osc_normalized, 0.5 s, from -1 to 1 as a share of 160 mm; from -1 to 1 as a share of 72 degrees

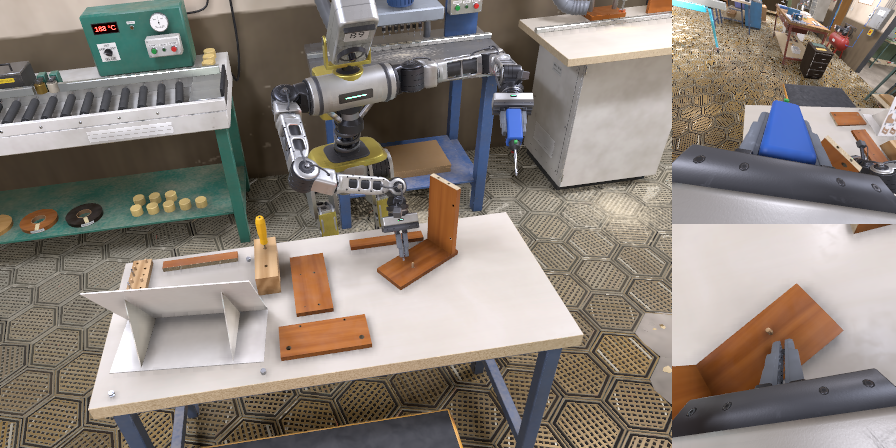R 495 4 48, 57 -9 -82, -15 -99 0, 5. L 502 338 405, 82 -40 -41, -44 -90 1, 42. Base. Camera 1689 -528 1194, -76 20 -62, 31 95 -7

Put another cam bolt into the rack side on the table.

[0.001, 0.001, 0.037, -0.005, -0.007, -0.010, 1.00, 0.000, 0.000, 0.000, 0.000, 0.000, 0.000, 0.42, 0.000, 0.000, 0.000]
